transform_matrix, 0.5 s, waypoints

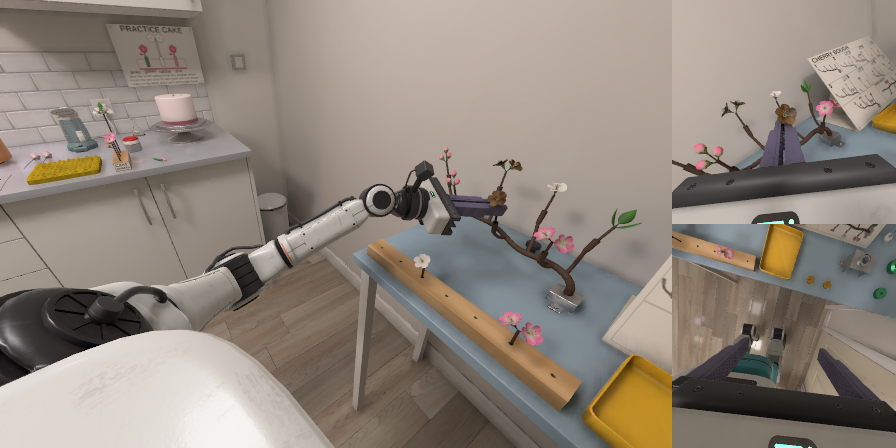R 299 -160 347, 0 0 -100, 0 -100 0, 128. L 698 219 173, 81 -57 -11, -58 -79 -19, 4. Base. Camera 128 68 446, 55 64 -54, 76 -65 0
right matrix: 1.000 0.000 0.000 0.299 0.000 -1.000 0.000 -0.160 0.000 0.000 -1.000 0.347; gripper: 0.128
left matrix: -0.024 -0.583 0.812 0.698 -0.218 -0.789 -0.574 0.219 0.976 -0.191 -0.108 0.173; gripper: 0.004
base: 0.000 0.000 0.000

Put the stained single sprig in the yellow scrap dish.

left matrix: 0.124 -0.680 0.723 0.635 -0.341 -0.713 -0.612 0.165 0.932 -0.171 -0.320 0.173; gripper: 0.000
